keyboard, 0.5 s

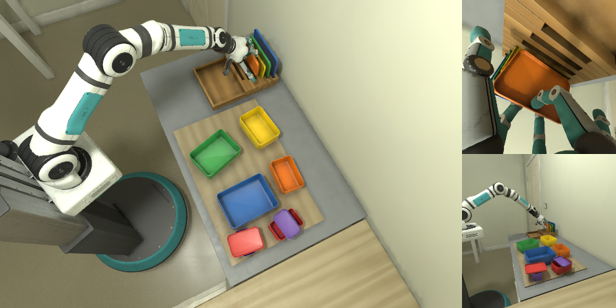R 97 967 814, 56 75 35, -20 -29 94, 148, tips 0 -111 135, -8 3 129, 66 91 133, -12 19 147, -21 -7 147. Base. Camera 1104, 2 94 35, 100 -2 0

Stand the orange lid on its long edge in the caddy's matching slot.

> a2 f4 w3 k2 q1 j6 x15
